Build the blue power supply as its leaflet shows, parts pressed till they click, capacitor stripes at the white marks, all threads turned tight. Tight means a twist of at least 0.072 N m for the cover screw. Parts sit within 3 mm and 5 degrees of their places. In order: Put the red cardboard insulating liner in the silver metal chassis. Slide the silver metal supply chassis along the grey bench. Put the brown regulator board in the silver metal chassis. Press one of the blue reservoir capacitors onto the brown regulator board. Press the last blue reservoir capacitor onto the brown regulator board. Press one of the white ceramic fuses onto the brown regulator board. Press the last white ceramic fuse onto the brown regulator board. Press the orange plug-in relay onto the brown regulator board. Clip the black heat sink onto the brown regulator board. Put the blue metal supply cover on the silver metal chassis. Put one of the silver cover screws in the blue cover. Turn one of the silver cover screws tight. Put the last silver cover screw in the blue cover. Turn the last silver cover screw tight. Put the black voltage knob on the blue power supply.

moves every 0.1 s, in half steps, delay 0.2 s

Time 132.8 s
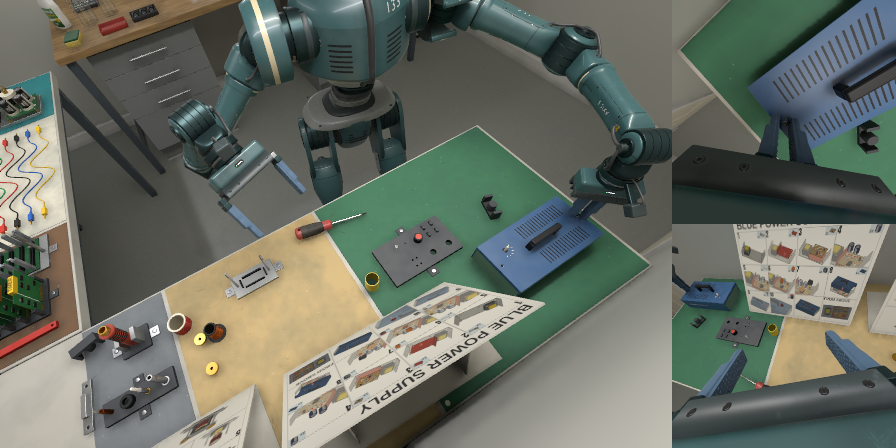C559 R464623332561564453439500421110e401647394 L626671350500600500402500520014e622614425

L500500500500376500500
L498500498500376502500
L500500500500378502500
L500500500500376502500
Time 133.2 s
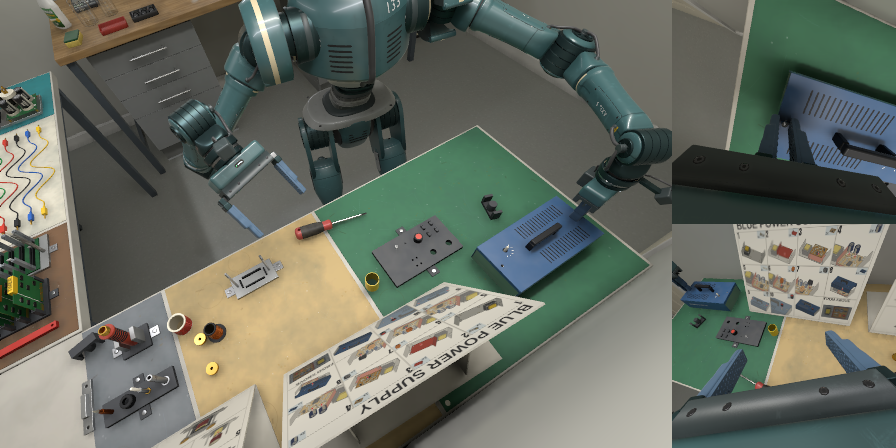C559 R464623332561564453439500421110e401647394 L626671350500600500423500436014e622616425

L500500500500376502500
L500500500502374502500e492516496
L500500500502376502500
L500500500500376502500
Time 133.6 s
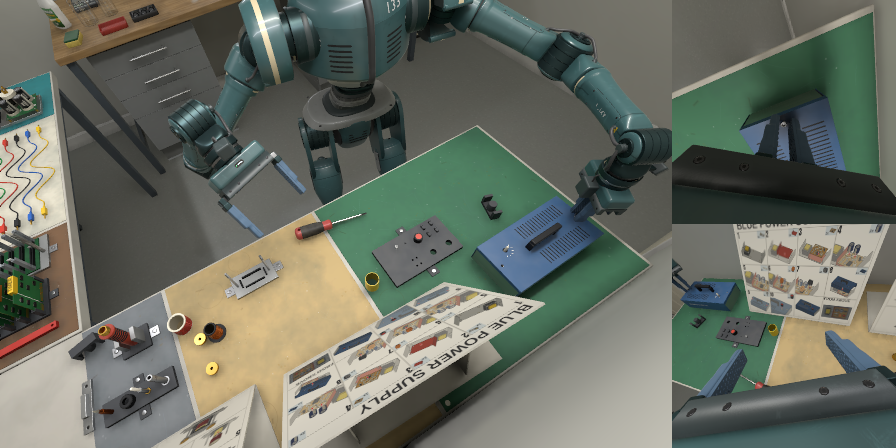C559 R464623332561564453439500421110e401647394 L625671349500600499491499400014e621618425

L500500500500378500500
L500502500502384502500
L500500500500426502500
L500500500500470500500
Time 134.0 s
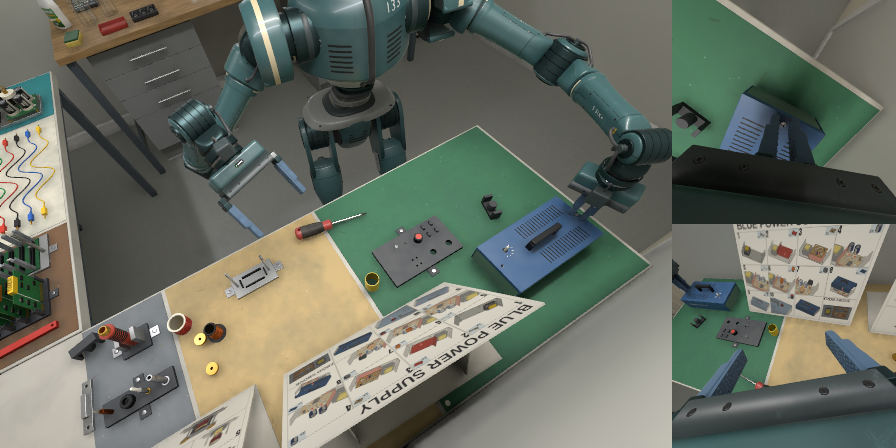C559 R464623332561564453439500421110e401647394 L626671350500600500572500430014e620621424

hold
L500500500
hold
hold
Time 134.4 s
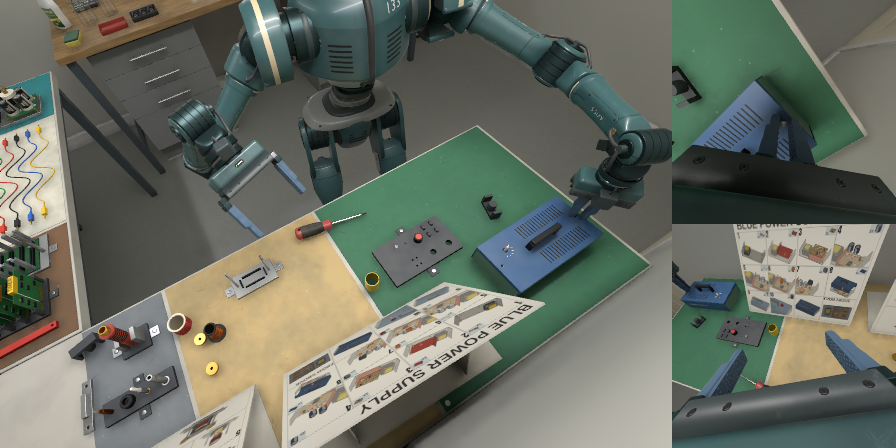C559 R464623332561564453439500421110e401647394 L625671349500600500591500458014e620621424

hold
L502502502
hold
L500500500
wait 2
L500500500500514500486
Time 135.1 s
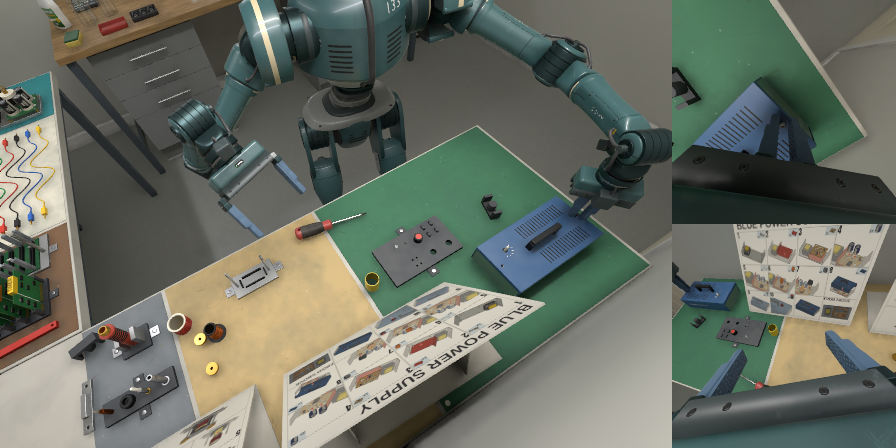C559 R464623332561564453439500421110e401647394 L626671350500600500590500457014e620621424

L500500500500536500500
L500500500500572500500
L502500500500604498500
L502500500498620498500
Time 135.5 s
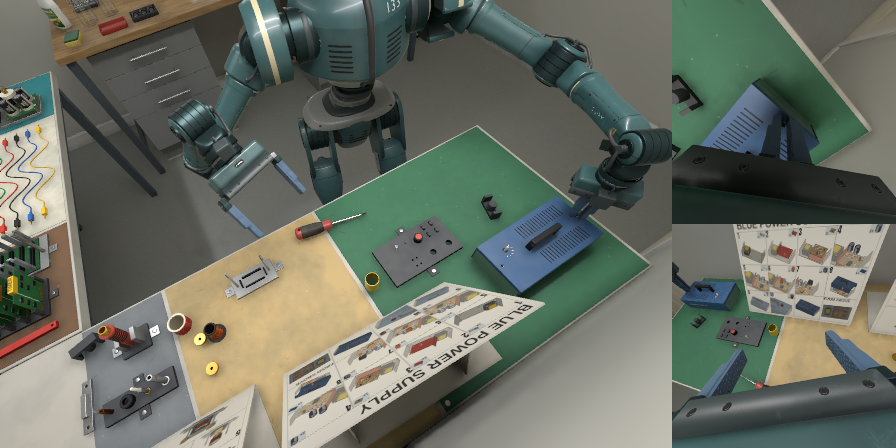C559 R463623332561564453439500421110e401647394 L625671350500600500585500447008e620621424

L502500500498624498500
L502500500500624498500
L502500500500624498500
L502500500500624498500
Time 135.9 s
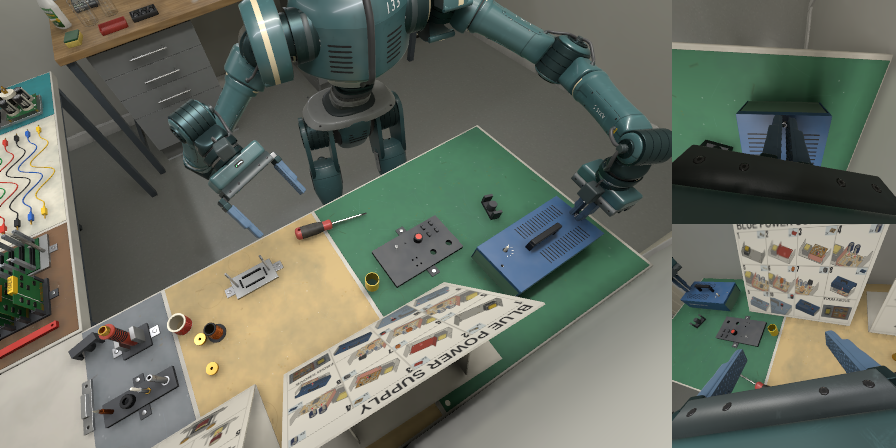C559 R463623332561564453439500421110e401647394 L625671350500600500521500402007e621619425

L502500502498624498500
L502500502498624498500
L502500502500624498500
L502500502500624498500
